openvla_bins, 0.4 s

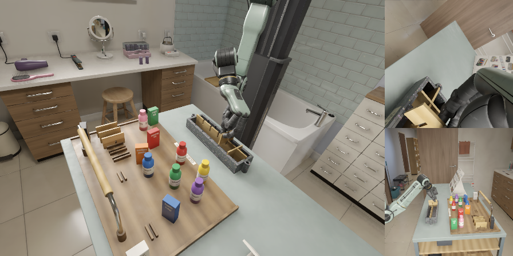R 124 16 699, -36 85 38, 59 52 -62, 0, tips 20 46 149, 31 65 150, 9 66 150, -14 52 67. Base. Camera 527, 12 -79 -61

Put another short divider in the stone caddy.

129 132 132 130 129 125 0 128 128 128 128 128 128 128 128 128 128 128 128 128 128 128
